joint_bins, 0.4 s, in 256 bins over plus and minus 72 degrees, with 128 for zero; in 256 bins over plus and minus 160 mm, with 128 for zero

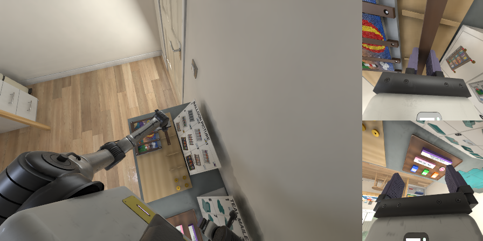R joints -48 -5 0 142 0 -105 1, 75 -211 1078, -20 7 -98, -7 -100 -6, 94. L joints 2 17 -15 77 18 -75 61, 389 295 888, 0 0 -100, 77 -63 0, 21. Torso joints 673. Base. Camera 207 31 1796, 30 20 -93, 56 -83 0

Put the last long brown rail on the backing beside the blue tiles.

128 128 128 128 128 128 128 255 116 135 133 138 133 130 125 0 128 128 128 128
